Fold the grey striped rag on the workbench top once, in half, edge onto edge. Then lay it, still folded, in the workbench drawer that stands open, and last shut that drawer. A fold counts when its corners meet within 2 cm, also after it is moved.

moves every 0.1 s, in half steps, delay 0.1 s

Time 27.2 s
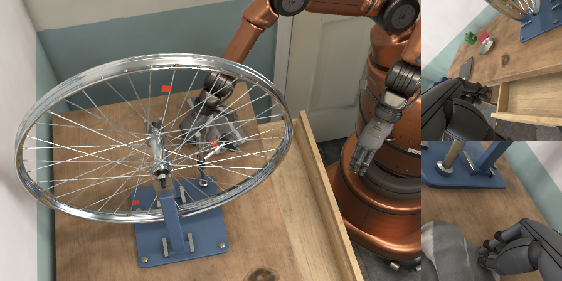C557 R473837470502600495414499449000t513534605i520543606m505542605r492534556e537735513 L580789426500600499557500582081t513510603i518411604m503411605r489410602e637700495

R514450502492500509500t500507499m500498499
R522448503490500510500t500510497i498496499m499496498r500500499e532448480
R532452505489500511500t501517494i497493497m499492496r500500497e535450483
R539460511487500513500t500502499i499501500m500501499e536456477
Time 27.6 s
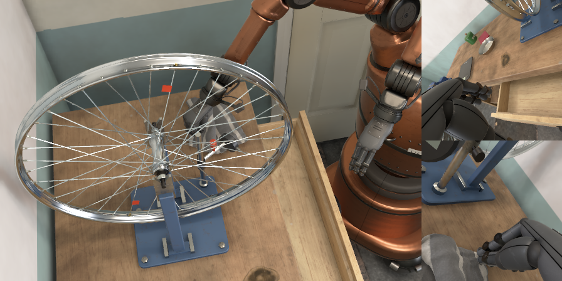C557 R477826471496599488414490449000t513536606i520541605m505541606r492534555e542726509 L580789426500600499557500582081t513510603i518411604m503411605r489410602e637700495

R540472509489500511500r500500499e532466473
R536482507492500509500r500500501e526476475
R522492506t500505498i499498499m499498499e513488485
R507498502498500501500m499498499
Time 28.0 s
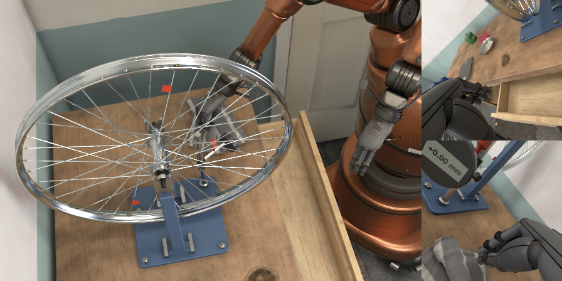C557 R485821472488597481416480450000t513535605i520543605m506542605r492534554e550717504 L580789426500600499557500582081t513510603i518411604m503411605r489410602e637700495

hold
Rr500500499
Rm500498499
hold
Rr500501499
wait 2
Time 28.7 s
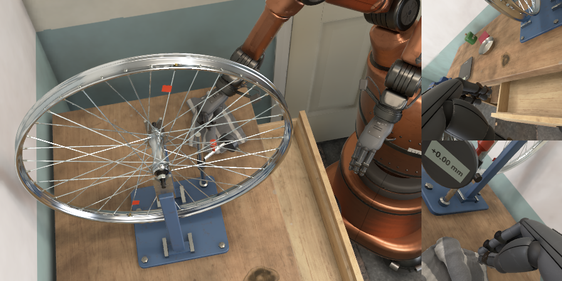C557 R485821472488597480416479450000t513536605i520543605m505542605r492535553e550718504 L580789426500600499557500582081t513510603i518411604m503411605r489410602e637700495

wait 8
R488510497506500495500t500504499m500499500
R474522495511500489500t500498499i500504500m500505500r500499501
R466528496513500485500t500489500i502511500m500512500r500499502
R466530496513500485500t500485500i501513500m500513500r500499503
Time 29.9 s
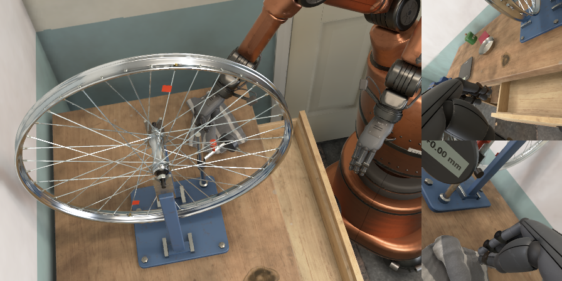C557 R482824472492598485415485449000t513536605i520543605m505543605r492534553e548720504 L580789426500600499557501582081t513510603i518411604m503411605r489410602e637700495

R472524496511500489500i500512500m500512500r500500502
R479522496510500490500
R482514496508500494500m500503500
R486504501
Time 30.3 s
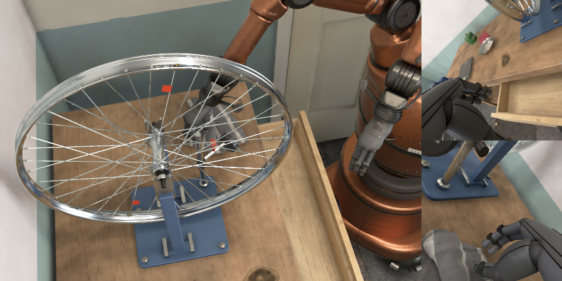C557 R476829471502600494414498449022t513522605i520557605m505557605r492534556e541727512 L580789426500600499557500582081t513510603i518411604m503411605r489410602e637700495

R497498500502500499500
R502498499
hold
hold
